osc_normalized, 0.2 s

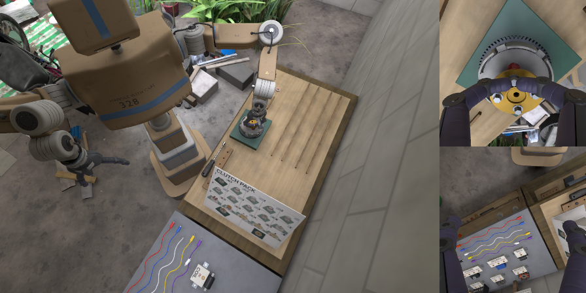R 340 -227 1274, 0 0 -100, 0 100 0, 126, tips 0 -74 146, 0 74 147. L 317 423 957, 0 0 -100, -34 -94 0, 4, tips 0 12 130, 0 -9 131. Base. Camera 715 34 1961, -35 16 -92, 49 87 -4

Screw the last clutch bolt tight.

[0.000, 0.000, 0.000, 0.000, 0.000, 0.000, -1.00, 0.000, 0.000, 0.000, 0.000, 0.000, 0.000, 0.004, 0.004, 0.003, 0.000, -0.001, 0.026, 1.00, 0.000, 0.048, 0.029, 0.000, -0.080, 0.051, 0.000, 0.000, 0.000]
